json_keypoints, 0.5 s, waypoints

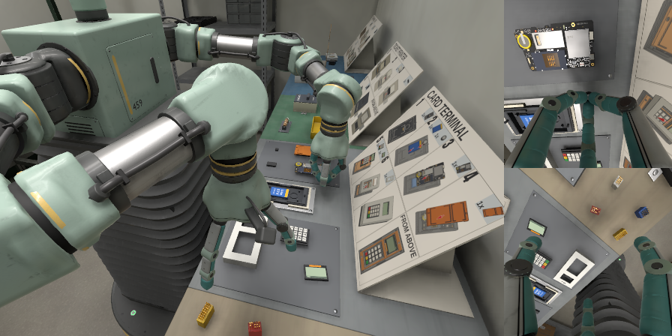R 420 -269 136, 0 0 -100, -98 -17 0, 142, tips 0 -82 147, 71 41 147, -71 41 147. L 554 56 34, 0 0 -100, 90 43 0, 4, tips 0 10 145, 9 -4 145, -9 -4 145. Base. Camera 517 -521 486, -23 77 -60, 97 26 -3
{"right": {"points": [419.9, -269.6, 256.0, 500.0, -255.2, 136.2, 340.3, -283.4, 135.8], "thumb": [0.0, -81.8, 146.7], "index": [70.7, 40.8, 146.7], "middle": [-70.7, 40.8, 146.7]}, "left": {"points": [553.8, 56.2, 154.3, 564.5, 61.2, 34.3, 542.8, 50.9, 34.3], "thumb": [0.0, 9.7, 144.9], "index": [9.1, -4.5, 145.2], "middle": [-9.3, -4.4, 145.4]}, "base": [0.0, 0.0, 0.000]}

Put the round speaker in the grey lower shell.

{"right": {"points": [419.9, -268.9, 256.2, 499.9, -254.6, 136.4, 340.3, -282.7, 136.0]}, "left": {"points": [546.7, 51.4, 168.1, 555.6, 55.4, 48.1, 537.3, 47.4, 48.1], "thumb": [0.0, 5.4, 142.9], "index": [0.2, -0.5, 140.2], "middle": [-0.3, 0.4, 140.3]}, "base": [-0.1, 0.2, 0.000]}
